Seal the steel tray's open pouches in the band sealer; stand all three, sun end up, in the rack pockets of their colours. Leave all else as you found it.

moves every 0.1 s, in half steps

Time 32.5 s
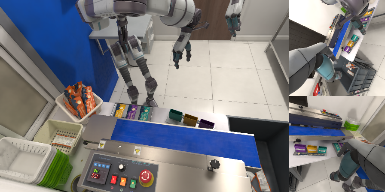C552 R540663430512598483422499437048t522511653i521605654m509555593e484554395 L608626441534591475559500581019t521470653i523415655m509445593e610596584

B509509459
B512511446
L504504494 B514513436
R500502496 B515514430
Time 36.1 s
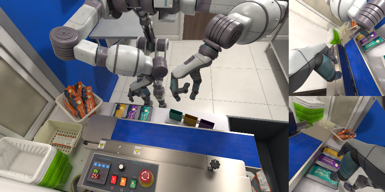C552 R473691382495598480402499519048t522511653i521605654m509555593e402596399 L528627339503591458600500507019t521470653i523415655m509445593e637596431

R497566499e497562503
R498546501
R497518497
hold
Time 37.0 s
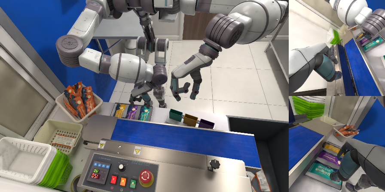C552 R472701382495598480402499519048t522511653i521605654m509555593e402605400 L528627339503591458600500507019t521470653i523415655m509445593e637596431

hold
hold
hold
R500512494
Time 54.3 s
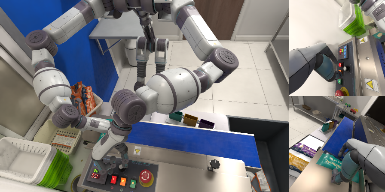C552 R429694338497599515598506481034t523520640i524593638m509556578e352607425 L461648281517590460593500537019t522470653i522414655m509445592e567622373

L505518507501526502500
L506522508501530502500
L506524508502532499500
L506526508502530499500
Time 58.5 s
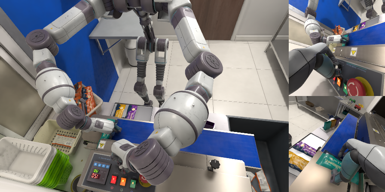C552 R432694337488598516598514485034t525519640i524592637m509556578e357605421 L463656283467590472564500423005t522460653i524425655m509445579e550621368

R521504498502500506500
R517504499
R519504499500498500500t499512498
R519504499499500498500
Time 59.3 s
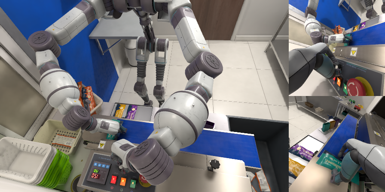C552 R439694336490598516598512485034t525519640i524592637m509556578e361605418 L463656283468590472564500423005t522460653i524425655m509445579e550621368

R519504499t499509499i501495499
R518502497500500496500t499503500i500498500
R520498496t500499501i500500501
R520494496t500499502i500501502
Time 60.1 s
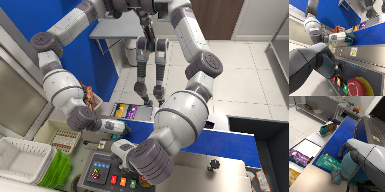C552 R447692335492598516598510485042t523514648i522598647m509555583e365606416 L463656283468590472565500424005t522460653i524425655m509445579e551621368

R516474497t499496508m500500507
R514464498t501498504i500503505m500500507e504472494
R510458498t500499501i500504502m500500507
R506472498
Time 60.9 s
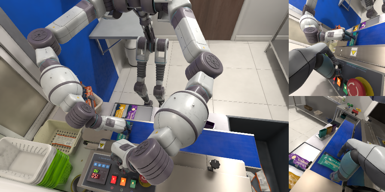C552 R450684334492598516598510485049t521511653i521605655m509555592e366600414 L463656283468590472565500424005t522460653i524425655m509445579e551621368

R502494514499490498500
R506488530500476496500t500501500
R509480553503458492500
R511476571505442491500
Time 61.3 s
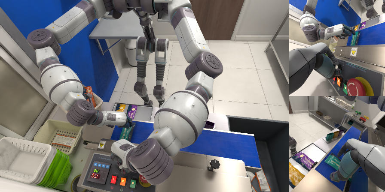C552 R451681342493599515600506507048t521511653i521605655m509555592e365601415 L463656283468590472565500424005t522460653i524425655m509445579e551621368

R508476579505428491500
R503482579505420496500
R495488576504414498500
R492492573503412501500
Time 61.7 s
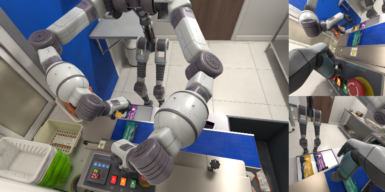C552 R450678358489599511579502561048t521511653i521605655m509555592e366602414 L463656283468590472565500424005t522460653i524425655m509445579e551621368

R489494572503412503500
R488496570503410503500
R491502567502410504500e528480484
R493508560502412504500e528478484
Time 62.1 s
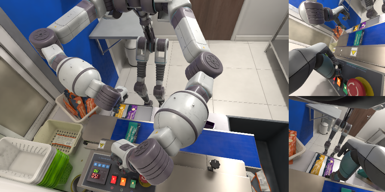C552 R448677372484599501526503597048t521511653i521605655m509555592e370599412 L463656283468591472565500424005t522460653i524425655m509445579e551621368

R498514551502412504500
R501522548502410504500
R503524542500410504500e532474482
R503526542500412504500e536450483
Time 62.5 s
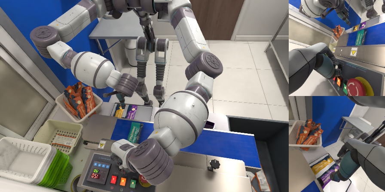C552 R448682381486599491462503593048t521511653i521605655m509555592e376595409 L463656283468591472565500424005t522460653i524425655m509445579e551621368

R502526540502414504500e531454487
R502528536502416504500e522472491
R504540529500420504500e522492491
R506548519498428505500e524500490
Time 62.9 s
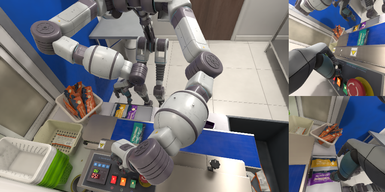C552 R448689387491598484416502554048t521511653i521605655m509555592e381589407 L463656283468591472565500424005t522460653i524425655m509445579e551621368

R508554508498438505500e526506489
R510558502498446505500e529510488
R509544501497460503500e520512491
R506528500496474502500e504522498
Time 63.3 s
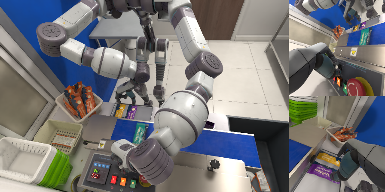C552 R450699388495598480402499522048t521511653i521605655m509555592e386591404 L463656283468590472565500424005t522460653i524425655m509445579e551621368

R502514499498488501500e492522501
hold
hold
hold
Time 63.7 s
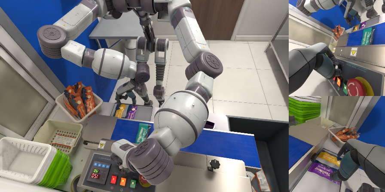C552 R450700387495598479402499518048t521511653i521605655m509555592e385593405 L463656283468591472565500424005t522460653i524425655m509445579e551621368

hold
hold
R500502500
R500512494
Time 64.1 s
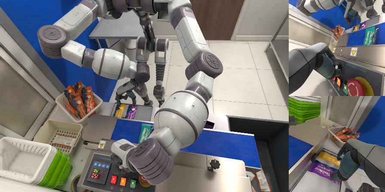C552 R450701387495598479402499519048t521511653i521605655m509555592e385593405 L463656283468590472565500424005t522460653i524425655m509445579e551621368

R500526485
R500548474
R499564466500502500500
R500572463
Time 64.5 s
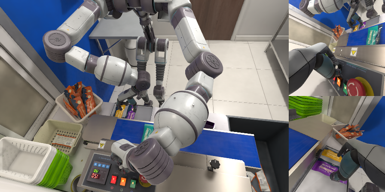C552 R450712381495598480402499520048t521511653i521605655m509555592e388600404 L463656283468590472565500424005t522460653i524425655m509445579e551621368

R500568465500502500500
R500556478
R500542489
R501532497
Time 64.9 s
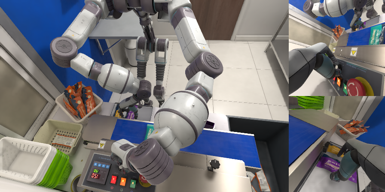C552 R450723377495598480402499520048t521511653i521605655m509555592e391608403 L463656283468591472565500424005t522460653i524425655m509445579e551621368

R500528500
R500522500
R501516502
hold
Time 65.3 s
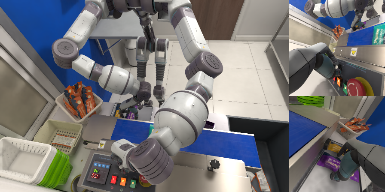C552 R450726377496598479402500520047t522512653i521605655m509555592e391610404 L463656283468590472565500424005t522460653i524425655m509445579e551621368

Rt500499500
hold
hold
hold
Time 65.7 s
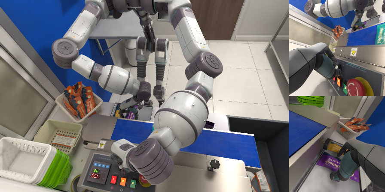C552 R450726377496598479402500520047t522512653i521605655m509555592e391610404 L463656283468590472565500424005t522460653i524425655m509445579e551621368

hold
Rt500502496i500496495
Rt500505492i500495493
R501510502i501495492
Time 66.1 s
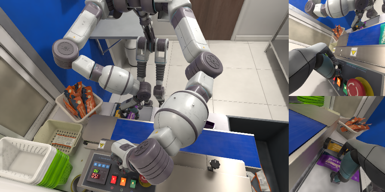C552 R450727377496598480402500520042t522515648i522600649m509555592e391611404 L463657283468590472565500424005t522460653i524425655m509445579e551621368

Ri502496492
R501504502t501505493i502496492
R500506500t502506490i502496492
R500506500t501505493i501496493
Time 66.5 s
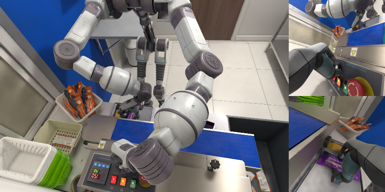C552 R450728378495598480402499520033t524521638i524595639m509555592e392612403 L463656283468590472565500424005t522460653i524425655m509445579e551621368

Rt499501502i499498502
R501502502t498501504i499496503m500500497
Rt499501504i500497503m500499496
Lt502480494
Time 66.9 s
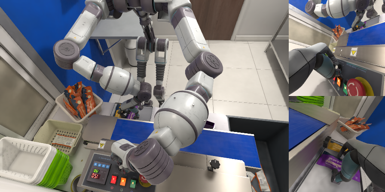C552 R450728378495598479402499520033t523521641i523594641m509554589e392612404 L463656283468590472565500424005t522460653i524425655m509445579e551621368

R501504502m500500497
Ri500497500
hold
hold
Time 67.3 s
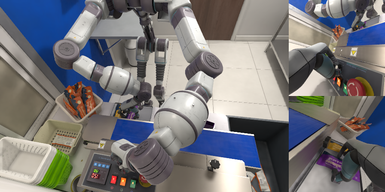C552 R450728378495598479402499520032t524521642i523594641m509554587e392612404 L463656283468590472565500424005t522460653i524425655m509445579e551621368

hold
hold
hold
R500502500
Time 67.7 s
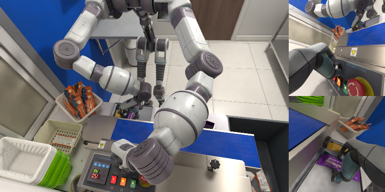C552 R450728378495598479402499520032t524521642i523594642m509554587e392612404 L463656283468590472565500424005t522460653i524425655m509445579e551621368

hold
hold
R501502502
R501500502
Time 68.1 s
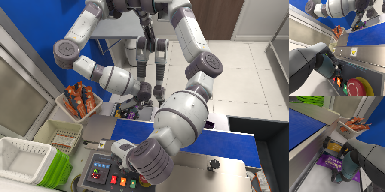C552 R450727378495598480402499520033t523521642i523594642m509554587e392611404 L463656283468590472565500424005t522460653i524425655m509445579e551621368

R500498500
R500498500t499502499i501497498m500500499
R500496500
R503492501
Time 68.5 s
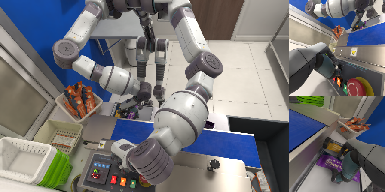C552 R450727378495598480402499520032t522521642i524593640m509554586e392611403 L463656283468590472565500424005t522460653i524425655m509445579e551621368

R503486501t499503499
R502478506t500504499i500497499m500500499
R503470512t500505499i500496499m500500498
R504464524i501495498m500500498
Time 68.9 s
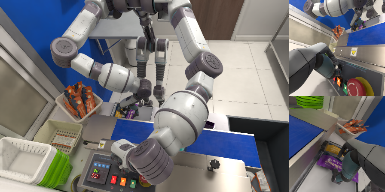C552 R451722379495598480402499520029t522523641i524591639m509555585e391608403 L463656283468590472565500424005t522460653i524425655m509445579e551621368

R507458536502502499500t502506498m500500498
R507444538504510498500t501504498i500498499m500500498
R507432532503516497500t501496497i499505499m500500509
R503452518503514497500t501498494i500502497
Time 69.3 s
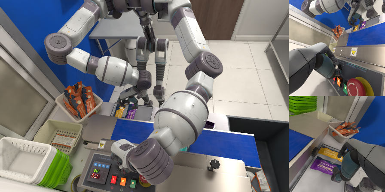C552 R452709387495598481404501527026t523525638i524591638m509554588e387603404 L463656283468590472565500424005t522460653i525425655m509445579e551621368

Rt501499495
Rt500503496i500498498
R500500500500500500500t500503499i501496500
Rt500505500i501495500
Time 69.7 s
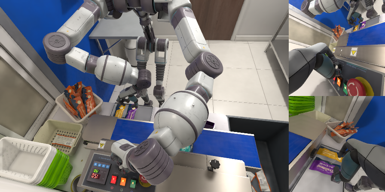C552 R452709387496598482404501529023t524527633i525588635m509554593e386602404 L463656283468590472565500424005t522460653i524425655m509445579e551621368

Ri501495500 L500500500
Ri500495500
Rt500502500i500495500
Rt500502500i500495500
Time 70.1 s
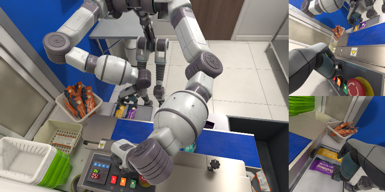C552 R452709387496598482404501529016t524532634i526581635m509555593e386602405 L463656283468591472565500424005t522460653i525425655m509445579e550621368

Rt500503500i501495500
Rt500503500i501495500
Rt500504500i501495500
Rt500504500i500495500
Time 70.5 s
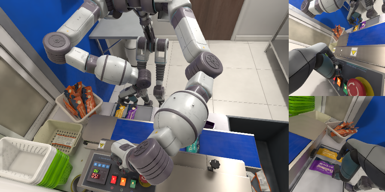C552 R452709387496598482404501529009t524536634i527575635m509555593e386602404 L463656283468591472565500424005t522460653i525425655m509445579e550621368

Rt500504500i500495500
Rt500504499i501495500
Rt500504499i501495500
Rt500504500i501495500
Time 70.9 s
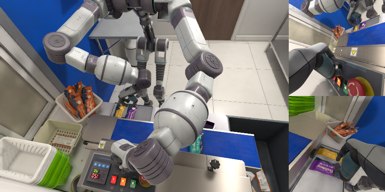C552 R452709387496598482404501529001t524540633i528569636m509555593e386602405 L463656283468591472565500424005t522460653i525425655m509445579e550621368

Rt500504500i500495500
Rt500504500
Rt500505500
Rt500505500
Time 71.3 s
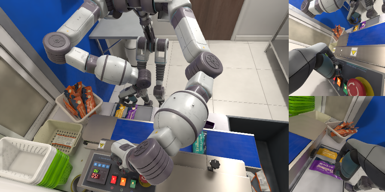C552 R452709387496598482404501529000t524545633i528565636m509555593e386602405 L463656283468591472565500424005t522460653i525425655m509445579e550621368

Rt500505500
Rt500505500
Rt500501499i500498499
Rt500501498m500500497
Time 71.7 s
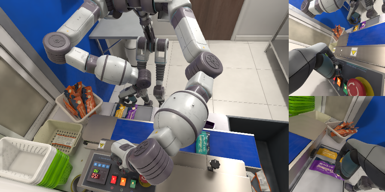C552 R452709387496598482404501529000t524548634i528565636m509555593e386602405 L463656283468591472565500424005t522460653i525425655m509445579e550621368

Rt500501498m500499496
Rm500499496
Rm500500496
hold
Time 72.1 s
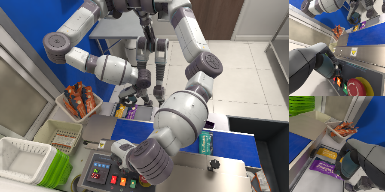C552 R452709387496598482404501529000t524548633i528565636m509554587e386602405 L463656283468591472565500424005t522460653i525425655m509445579e550621368

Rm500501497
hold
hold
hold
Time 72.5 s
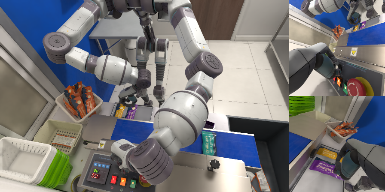C552 R452709387496598482404501529000t524548633i528565636m509555585e386602405 L463656283468591472565500424005t522460653i525425655m509445579e550621368

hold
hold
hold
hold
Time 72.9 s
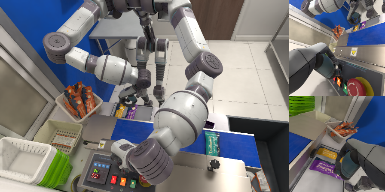C552 R452709387496598482404501529000t524548633i528565636m509555585e386602405 L463656283468591472565500424005t522460653i525425655m509445579e550621368

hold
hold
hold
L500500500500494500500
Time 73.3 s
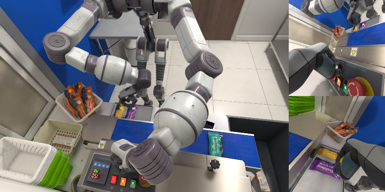C552 R452709387496598482404501529000t524548633i528565636m509555585e386602405 L463656283468591472565500424005t522460653i525425655m509445579e550621368

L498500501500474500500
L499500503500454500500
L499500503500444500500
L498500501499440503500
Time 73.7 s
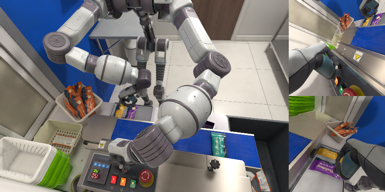C552 R452709387496598482404501529000t524548633i528565636m509555585e386602405 L463656284480591464586499449005t520460653i525426654m509445579e560624371

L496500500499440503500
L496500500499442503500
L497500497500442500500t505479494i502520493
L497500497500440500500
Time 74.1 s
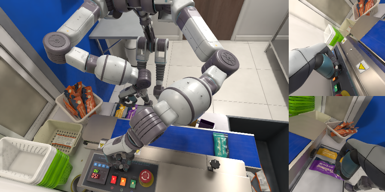C552 R452708387496598482404501529000t524548633i528565636m509555585e386602405 L462656284497591458599499490005t521460653i524426654m509445579e569625374

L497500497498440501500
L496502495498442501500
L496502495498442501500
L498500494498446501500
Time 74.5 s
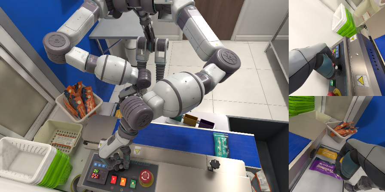C552 R452708387496598482404501529000t524548633i528565636m509555585e386602405 L462656284514591460595500532005t518461654i524426654m509445579e571625375

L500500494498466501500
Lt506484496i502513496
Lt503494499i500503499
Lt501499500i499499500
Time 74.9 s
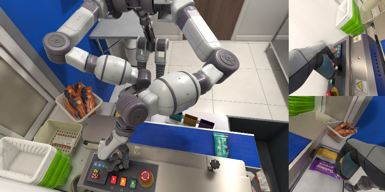C552 R452708387496598482404501529000t524548633i528565636m509555585e386602405 L462656283517591461591500541007t517463654i524426654m509445579e570625375

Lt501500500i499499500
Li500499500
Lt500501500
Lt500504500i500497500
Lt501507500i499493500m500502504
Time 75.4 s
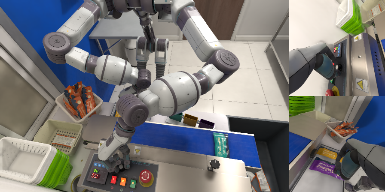C552 R452709387496598482404501529000t524548633i528565636m509555585e386602404 L462656283517590461591500541010t518464654i524423655m509445579e570625375

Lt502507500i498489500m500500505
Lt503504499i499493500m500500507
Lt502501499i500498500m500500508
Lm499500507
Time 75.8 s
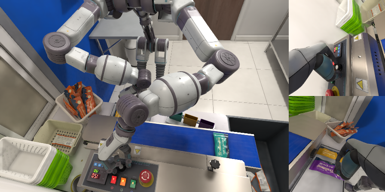C552 R452709387496598482404501529000t524548633i528565636m509555585e386602404 L462656283517590461591500541020t521470653i522414655m509446587e570625375

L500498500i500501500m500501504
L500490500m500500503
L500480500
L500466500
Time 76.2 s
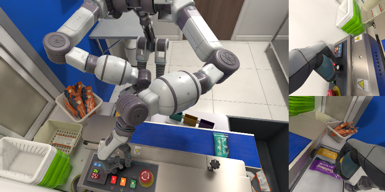C552 R452709387496598482404501529000t524548633i528565636m509555585e386602404 L462654283517590461591500541019t521469653i523415655m509446592e570624374

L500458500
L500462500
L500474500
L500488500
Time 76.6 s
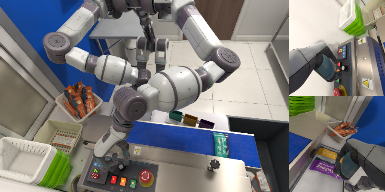C552 R452709387496598482404501529000t524548633i528565636m509555585e386602405 L462647283517590461591500541019t521469653i523415655m509446592e569622373

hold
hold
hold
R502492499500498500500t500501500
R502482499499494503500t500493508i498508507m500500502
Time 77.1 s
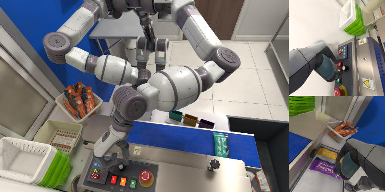C552 R452708387496598482404501528000t524548633i528565636m509555585e386602404 L462647283517590461591500541019t521469653i523415655m509446592e569622373

R502470499499490503500t498479516i495525516m500499504
R503466501499490503500t500468518i494537517m500500506
R500470500499492503500t499473511i496529510m499500506
R501478502499494503500i498516503
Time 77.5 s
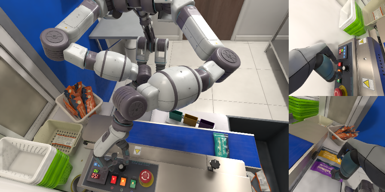C552 R452702387495598480402499522038t523518652i522600654m509554591e386597404 L462646283517590461591500541019t521469653i523415655m509446592e569621373

Rt500494501
R500496500500498500500t499496501i500502500
hold
Rt499499500
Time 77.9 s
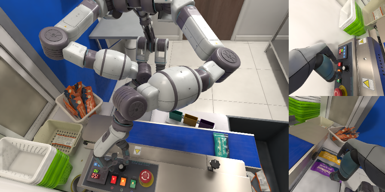C552 R452700387495598480402499520048t522511653i521605654m508555593e386595404 L462647283517590461591500541019t521469653i523415655m509446592e569622373

hold
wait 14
R500512494
R496528486
R494552476500502500500
